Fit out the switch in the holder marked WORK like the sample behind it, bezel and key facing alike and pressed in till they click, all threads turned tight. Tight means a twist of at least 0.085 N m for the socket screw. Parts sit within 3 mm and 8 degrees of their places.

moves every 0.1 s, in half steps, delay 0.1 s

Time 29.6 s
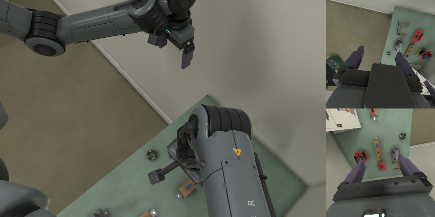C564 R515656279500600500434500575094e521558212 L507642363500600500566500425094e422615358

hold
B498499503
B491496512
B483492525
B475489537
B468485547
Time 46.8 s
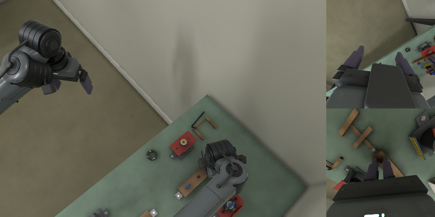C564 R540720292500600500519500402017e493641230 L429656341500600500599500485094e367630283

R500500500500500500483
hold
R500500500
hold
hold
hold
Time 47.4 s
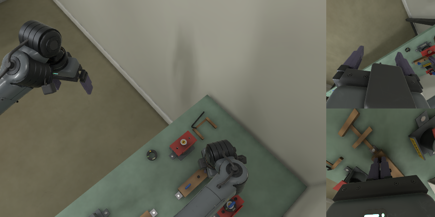C564 R540720292500600500519500402008e493641229 L429657341500600500599500485094e367630283

hold
hold
R496472505500480500500
R493444512500456500500e488504525
R483430532500430500500e467506556
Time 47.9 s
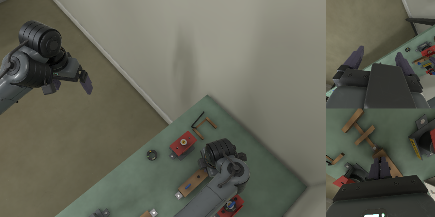C564 R539715293500600500530500404008e493641230 L429657341500600500599500485094e367630283

R468430552500406500500e451504584
R460440568498396499500e450498592
R457454575498400499500e454492581
R453474580498432499500e472492547
R453498578500466500500e495494517
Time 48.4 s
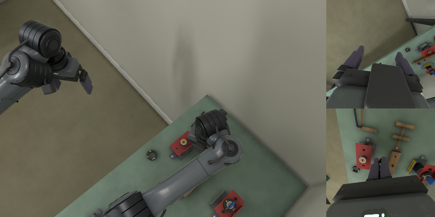C564 R530700309500600500591500459007e481641249 L429656342500600500599500485094e367630283

R467524556e517496494
R484538528502498501500e528496483
R495528507
R500510500
hold
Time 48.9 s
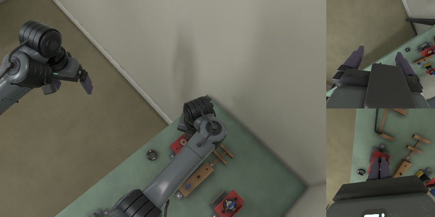C564 R523705319500600500595500468007e484640249 L429657341500600500599500485094e367630283

hold
R500506500
R500514500
R500516500
R501514498500508500500
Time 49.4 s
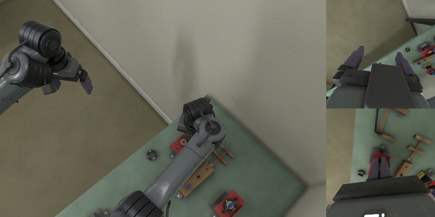C564 R523707320500600500595500467007e485640249 L429657341500600500599500485094e367630283

R500510500500548500500
R500504500501592498500
R498502499501612498500
R500502500500614500500
R500502500500614500500
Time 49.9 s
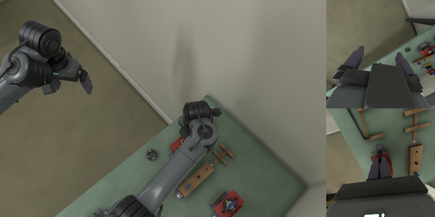C564 R524709319500600500552500415007e481642246 L429657341500600500599500485094e367630283

R500502500500616500500
R500502500500616500500
R500502500500616500500
R497502501500616500500
R497502501500614500500
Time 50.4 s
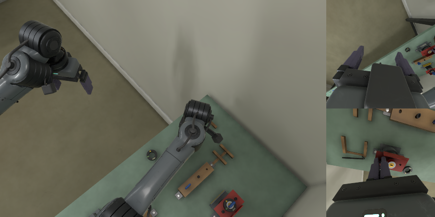C564 R524709319500600500447500415007e474645245 L429657341500600500599500485094e367630283

R497502501500616500500
R497502501500616500500
R497502501500614500500
R497502501500614500500
R499502502500614500500
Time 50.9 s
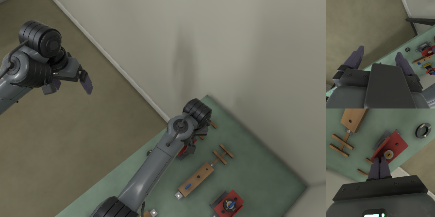C564 R524709319500600500400500507007e471645246 L429657341500600500599500485094e367630283

R499502502500618500500e493492527
R499502502502616501500
R499502502500616500500
R499502502500616500500
R499502502500614500500
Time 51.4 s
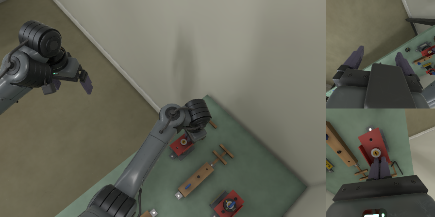C564 R523709319500600500462500593007e470643252 L429657341500600500599500485094e367630283

R499502502500614500500
R500502500500616500500
R497502501500616500500
R497502501500614500500
R497502501500616500500
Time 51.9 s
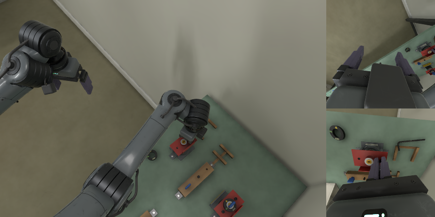C564 R524709319500600500565500576007e468638264 L429657341500600500599500485094e367630283

R497502501500616500500
R497502501502614501500
R499502502502614501500
R499502502500616500500
R499502502500610500510e492480525
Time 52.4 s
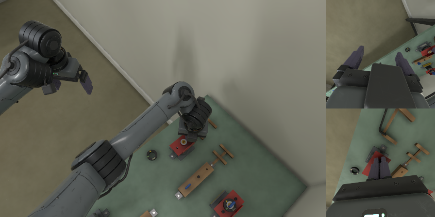C564 R524709319500600500597500477007e464630275 L429657341500600500599500485094e367630283

R497502501500566500506
R499502502500522500500
hold
R502498501500496500500
R502488501500478500500
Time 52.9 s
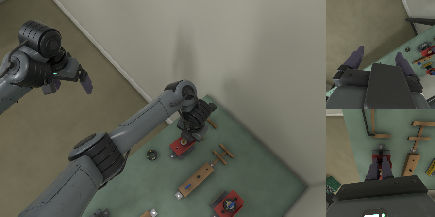C564 R523709320500600500580500440013e463627279 L428657341500600500599500485094e367630283

R500480500500454500500
R500484500500422500500
R500496500500398500500
R501502498500388500500e511526468
R500500500502386501500
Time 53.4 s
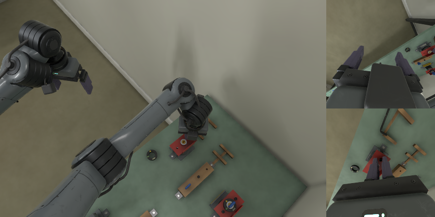C564 R523706320500600500600500503013e464629276 L429656341500600500599500485094e367630283

R500500500502386501500e517528457
R504500501500388500500e528542430
R501502498500388500500e527546416
R496502494499386502500
R496500500502386501500
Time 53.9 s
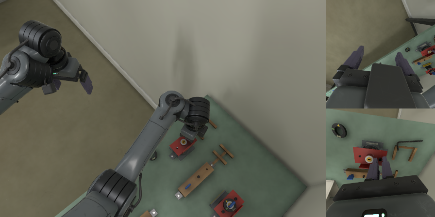C564 R524706319500600500543500590013e470639261 L429657341500600500599500485094e367630283

R499500504502386501500
R502500501500388500500
R503500499500388500500
R500500500502388501500
R500500500502388501500
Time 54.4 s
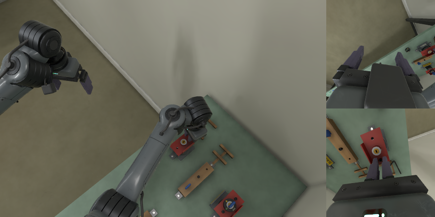C564 R523706319500600499439501579013e472644250 L429656341500600500599500485094e367630283

R500500500500386500500
R500500500500386500500
R500500500502388501500
R500500500500388500500
R500500500500388500500
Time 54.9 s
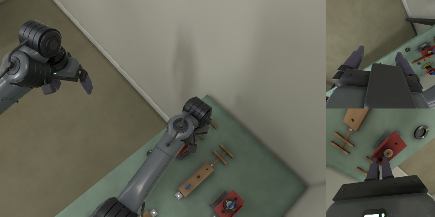C564 R523706319500600500401500483013e471645245 L429657341500600500599500485094e367630283

R502500501499386502500
R500500500499388502500
R499498502502388501500
R500500500502386501500
R500500500500386500500
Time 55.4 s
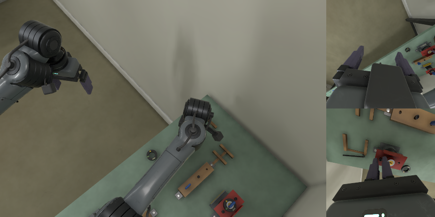C564 R523706320500600500470500404013e474645245 L429657341500600500599500485094e367630283

R500500500500388500500
R500502500500392500500e519492506
R500510500500414500500
R500520500499440502486
R500514500499470502500
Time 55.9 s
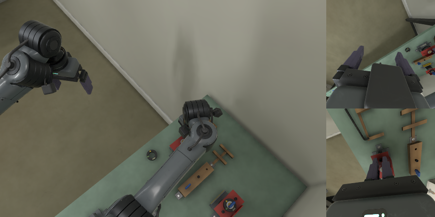C564 R523708319501600500561499420013e480643247 L429657341500600500599500485094e367630283

R500504500
hold
hold
R500502500500500500500
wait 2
R500502500500548500500
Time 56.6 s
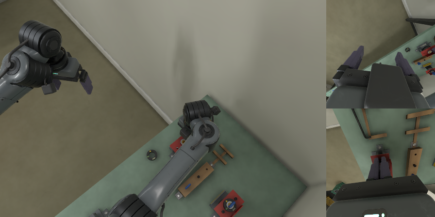C564 R523709319500600500567500426007e482642247 L429657341500600500599500485094e367630283

R500502500500598500500
R500502500501614498500
R500502500501614498500
R500502500500614500500
R500502500500614500500
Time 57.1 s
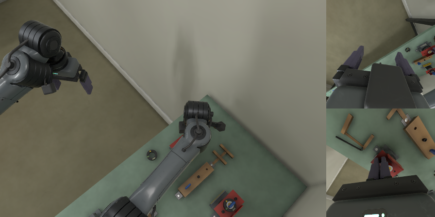C564 R523709319500600500494500400007e476644246 L429657341500600500599500485094e367630283

R497502501500618500500
R497502501500616500500
R497502501500614500500
R497502501500614500500
R497502501500614500500
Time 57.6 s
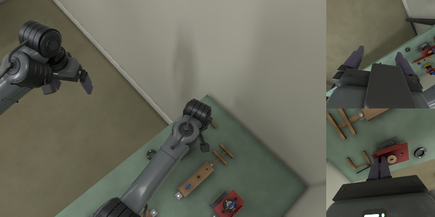C564 R524709319500600500409500459007e472645245 L429657341500600500599500485094e367630283

R497502501500614500500
R499502502500614500500
R499502502500616500500
R499502502500614500500e495490528
R499502502500614500500
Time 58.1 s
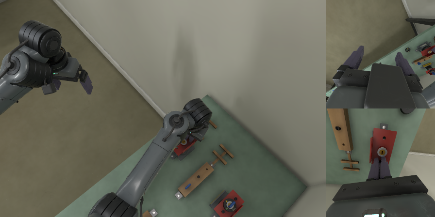C564 R524709319500600500421500562007e471644249 L429657341500600500599500485094e367630283

R499502502500614500500
R500502500500614500500
R500502500500614500500
R500502500501614498500
R497502501500616500500
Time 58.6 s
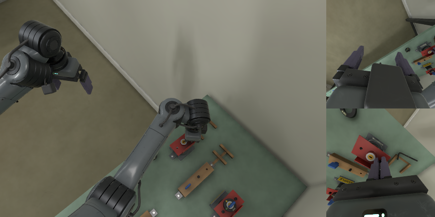C564 R524709319500600500517500598008e470641258 L429657341500600500599500485094e367630283

R497502501500614500500
R497502501500614500500
R497502501500614500500
R497502501500614500500
R497502501500614500500
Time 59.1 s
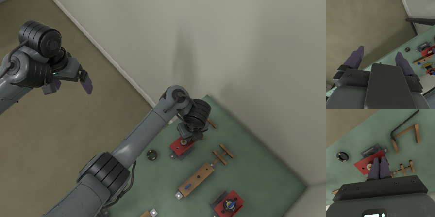C564 R524709319500600500595500530007e465633271 L429657341500600500599500485094e367630283

R499502502500614500500
R497502501500608500510
R497502501502566501506
R499502502502524501500
R500502500
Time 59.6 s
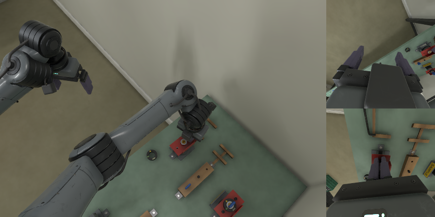C564 R523709319500600500581500441013e463627279 L429657342500600500599500485094e367630283

R502496501501496498500
R502486501500478500500
R500480500500454500500
R500484500500422500500e508518480
R498496499500398500500
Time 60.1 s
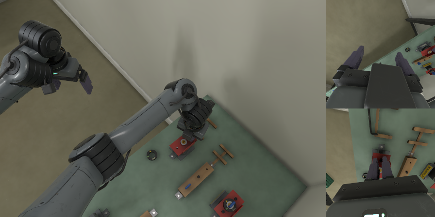C564 R524707320500600500589500455013e463628278 L429656341500600500599500485094e367630283

R501502498500388500500
R502500501500386500500
R502500501500386500500e520528456
R502500501500386500500e528542431
R499502497500388500500
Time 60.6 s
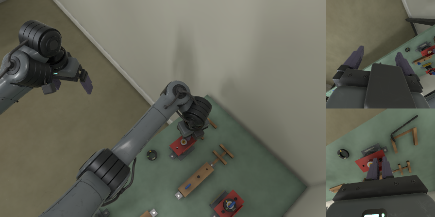C564 R524706320501600500584499555013e467634269 L429656342500600500599500485094e367630283

R497502497499386502500
R497500501501386503500
R500500500502388501500
R500500500502388501500
R500500500500388500500
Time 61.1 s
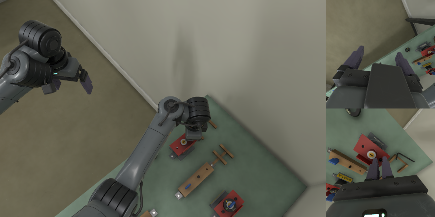C564 R523706319500600500490500599013e471642255 L429656341500600500599500485094e367630283

R502498501500388500500
R502500501502386501500
R500500500502386501500
R498500499500388500500
R500500500500388500500
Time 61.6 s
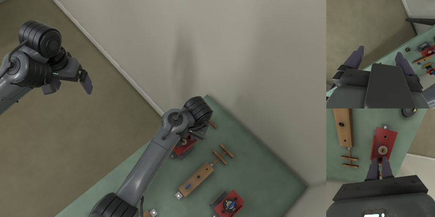C564 R523706319500600500407500536013e471645247 L429656341500600500599500485094e367630283

R502500501502386501500
R500500500502386501500
R498500499500388500500
R500500500500388500500
R502500501500386500500
